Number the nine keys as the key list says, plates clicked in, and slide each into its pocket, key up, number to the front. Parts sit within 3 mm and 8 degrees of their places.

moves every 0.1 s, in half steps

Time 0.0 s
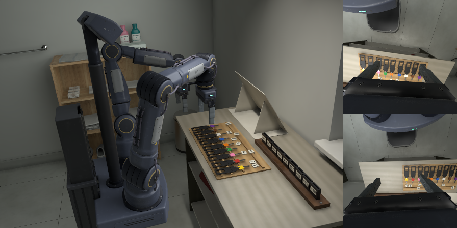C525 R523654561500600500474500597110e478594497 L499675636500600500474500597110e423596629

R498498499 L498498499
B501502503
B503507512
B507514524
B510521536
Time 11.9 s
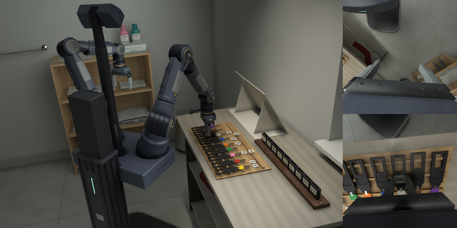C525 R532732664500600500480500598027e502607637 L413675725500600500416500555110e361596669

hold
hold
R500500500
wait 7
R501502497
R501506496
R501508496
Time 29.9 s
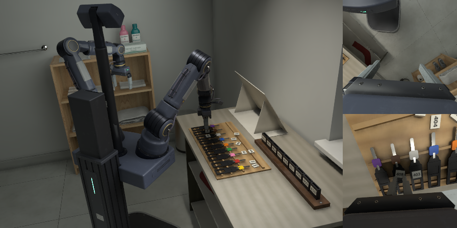C525 R532729678500600499504499400021e522614624 L413675725500600500416500555110e361596669

R508506498502530499500
R506504498501522502500
hold
R501500497500504500500
hold
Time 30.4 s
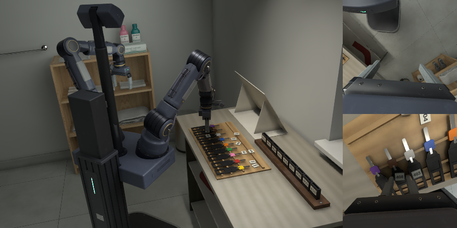C525 R533730678500600500487500401034e522614625 L413675725500600500416500555110e361596669

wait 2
R499502498
R499506498
R501512497
R502516499
R500514500
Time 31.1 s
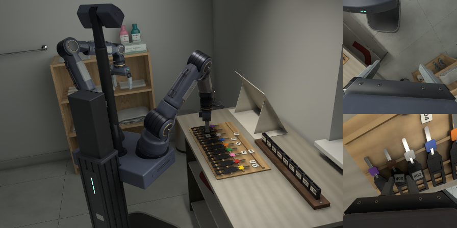C525 R533733678500600500487500401034e523615626 L413675725500600500416500555110e361596669

R499510498
hold
hold
R498498501
hold
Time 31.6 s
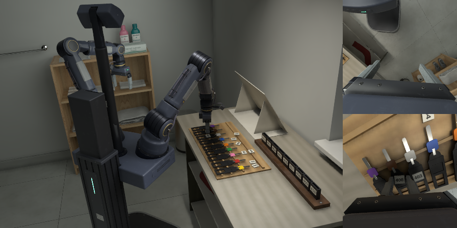C525 R533734677500600500487500401034e523616627 L413675725500600500416500555110e361596669

hold
hold
R499500498500500500466
hold
R499498498
hold
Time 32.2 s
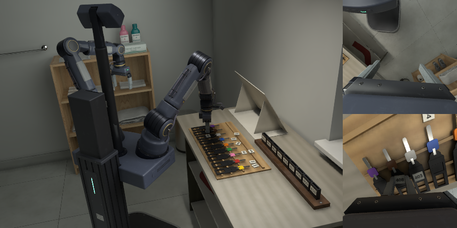C525 R533734678500600500487500401027e523616627 L413675725500600500416500555110e361596669

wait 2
R499496498
R499492498
R496490499500494500500
R491492499500484500500
R489494499500474500500
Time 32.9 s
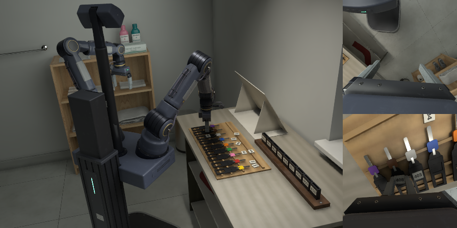C525 R532733678500600500492500400027e523615626 L413675725500600500416500555110e361596669

R485498499500462500500
R483498499500462500500
R487500498500470500500
R493498498502484499500
hold
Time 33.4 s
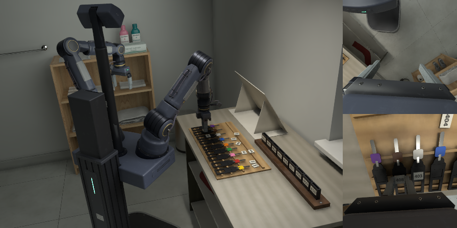C525 R529732678500600500519500402027e523616625 L413675725500600500416500555110e361596669

R497498499500498500500
hold
hold
hold
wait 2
R502502499500502500500
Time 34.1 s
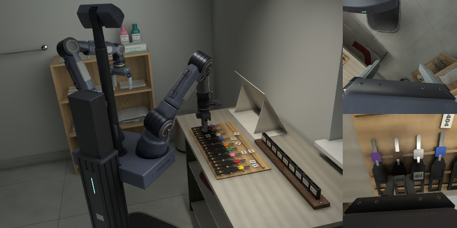C525 R529732678500600500520500402027e523616625 L413675725500600500416500555110e361596669

R502506499
R502510499
R499510498
R499506498
hold
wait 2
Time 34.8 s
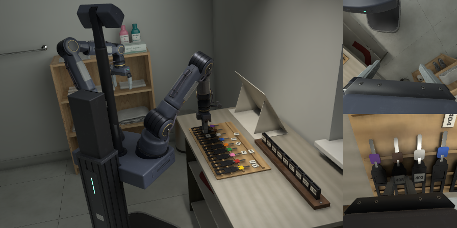C525 R529734678500600500519500402027e524617626 L413675725500600500416500555110e361596669

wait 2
R499508498
R499518498
R499526498
R499532498
R499530498
R499526498
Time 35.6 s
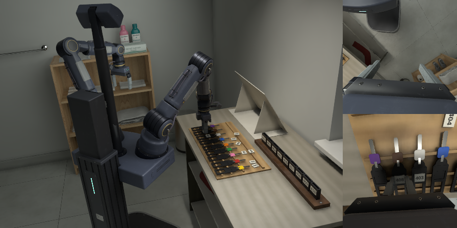C525 R529735678500600500519500402027e524617627 L412675725500600500416500555110e361596670

R499514498
R499502498
R499500498
hold
hold
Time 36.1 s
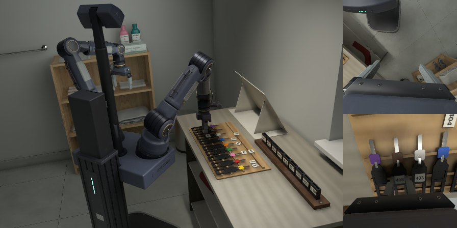C525 R530735678500600500519500402027e524617627 L413675725500600500416500555110e361597669

hold
R497500499500500500510
R497500499500500500505
hold
R499500498
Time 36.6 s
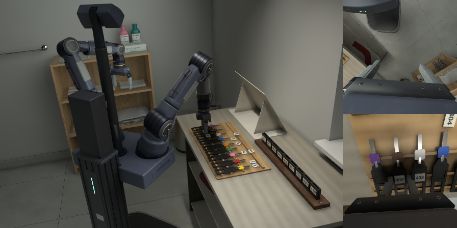C525 R529735678500600500519500402037e524617627 L413675725500600500416500555110e361596669

hold
hold
R499498498
R499484498
R503468495500502500500
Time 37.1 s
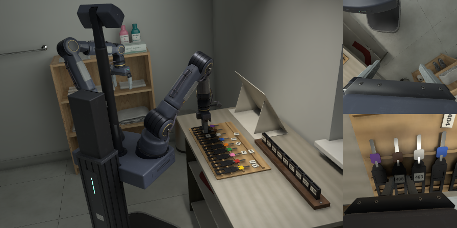C525 R529733678500600500519500402032e524616626 L413675725500600500416500555110e361596669

R516464484500508500500
R534470468500516500500
R559484448500530500500
R580494428500542500500
R595498415502546499500
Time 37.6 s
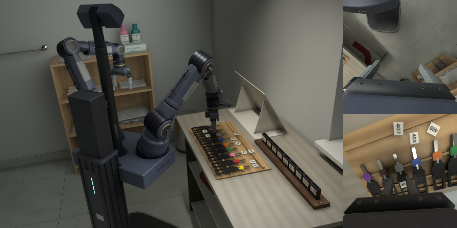C525 R541728668500600500499500400032e524613616 L413675725500600500416500555110e361596669

R600498411502550499500
R599500410500550500500
R593502416498548501500
R575510432499538498500
R554518451499526498500
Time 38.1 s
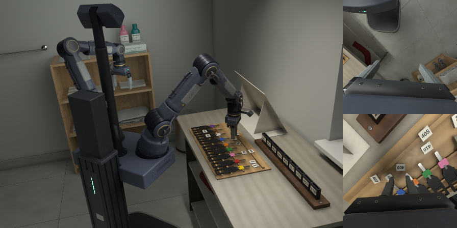C525 R567729645500600500456500410032e528614606 L413675725500600500416500555110e361596669

R528518474500514500500
R508514491
R499508498
hold
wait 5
R498498501
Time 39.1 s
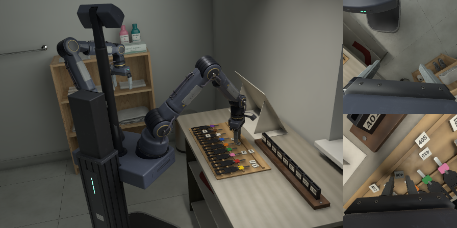C525 R569732643500600500452500412032e530616606 L413675725500600500416500555110e361596669

hold
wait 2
R498504501
R498508501499500498500
R498516501
R497520499
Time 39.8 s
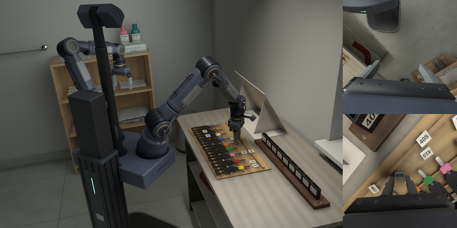C525 R569734643500600500452500412032e531617607 L413675725500600500416500555110e361596669

R499518498
R499512498
hold
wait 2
R497498499500500500468
hold
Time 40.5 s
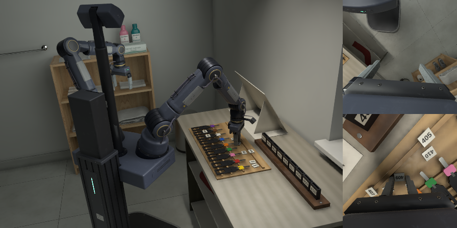C525 R569737643500600500452500412032e532619608 L413675725500600500416500555110e361596669

hold
hold
hold
hold
R500492500
